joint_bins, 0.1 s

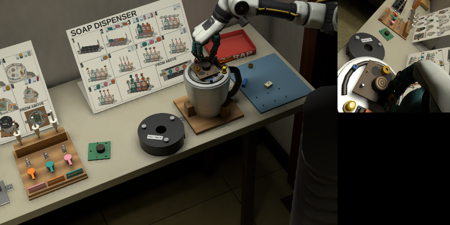R joints 6 51 109 64 -72 -16, 452 -383 1003, -1 0 -100, 86 52 -1, 8, tips 15 35 124, 24 58 125, 6 59 126, -10 43 56, -22 42 51. Torso joints 452. Base. Camera 206 1011 2150, 19 -69 -70, -98 -20 -7

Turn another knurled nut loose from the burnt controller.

124 127 133 114 131 149 26 127 126 128 128 130 129 128 130 128 128 128 128 128 128 128 128 128 128 128
